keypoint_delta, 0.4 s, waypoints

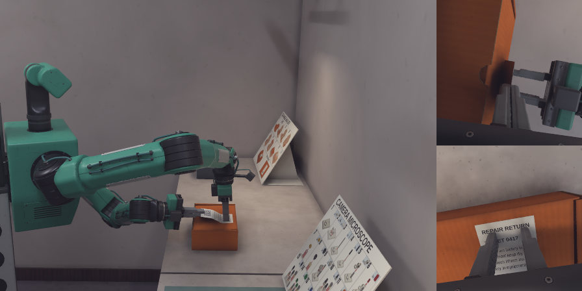R 40 671 1590, 7 100 0, 1 0 -100, 31. L -47 662 1587, 95 13 28, 14 -99 1, 0. Base. Camera 757, 1 26 97, 100 -2 0

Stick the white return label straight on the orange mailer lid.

R500508499500499497500499506 L500500500501487500498513500 B500500500
